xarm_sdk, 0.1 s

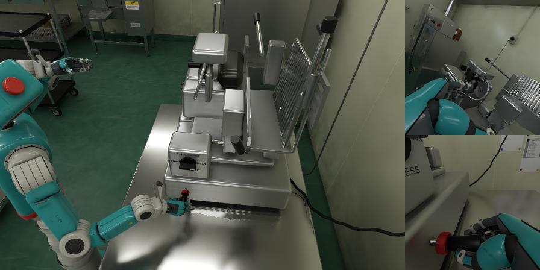R 387 -320 105, 70 41 -59, 48 -87 -3, 18, tips 10 17 82, 14 43 83, 3 47 83, -9 47 80, -18 41 72. L 282 51 486, 48 -87 -8, -87 -48 -1, 63, tips 10 8 81, 14 -69 82, 3 -70 83, -8 -70 80, -19 -69 68. Camera 101 -779 900, 46 58 -67, 78 -62 0
right.set_servo_cartesian([387.0, -320.0, 105.4, -176.7, -53.7, 26.3])
right.set_gripper_position(247)
right.move_thumb(10.0, 16.7, 82.2)
right.move_index(14.1, 43.0, 82.6)
right.move_middle(2.6, 47.0, 83.1)
right.move_ring(-8.6, 47.0, 80.3)
right.move_little(-18.1, 41.0, 72.1)
left.set_servo_cartesian([282.1, 51.2, 486.5, -175.1, -85.6, -65.9])
left.set_gripper_position(850)
left.move_thumb(9.9, 7.6, 81.4)
left.move_index(13.9, -69.4, 82.1)
left.move_middle(2.6, -69.7, 82.7)
left.move_ring(-8.3, -70.2, 80.2)
left.move_little(-18.6, -68.6, 67.6)

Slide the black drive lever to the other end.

right.set_servo_cartesian([386.2, -318.7, 105.6, -176.7, -53.7, 26.2])
right.set_gripper_position(30)
right.move_thumb(12.9, 43.3, 69.6)
right.move_index(12.9, 28.8, 77.2)
right.move_middle(2.6, 36.9, 79.1)
right.move_ring(-8.4, 41.9, 78.6)
right.move_little(-18.1, 40.9, 72.1)
left.set_servo_cartesian([282.3, 51.6, 486.4, -174.9, -85.6, -66.1])
